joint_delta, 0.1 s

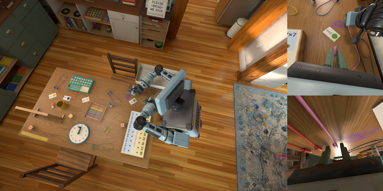R joints 103 42 -92 101 -151 59 -107, 644 -192 18, 71 5 -71, -8 100 -1, 32. L joints 133 -5 -114 118 -134 83 -57, 430 -88 85, 69 -15 -71, -21 -98 1, 11. Torso joints 331. Base. Camera 377 322 1417, 5 -34 -94, -97 -23 4

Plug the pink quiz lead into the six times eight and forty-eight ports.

R494497499493493495503500 L500500500499500499499489 B500500500
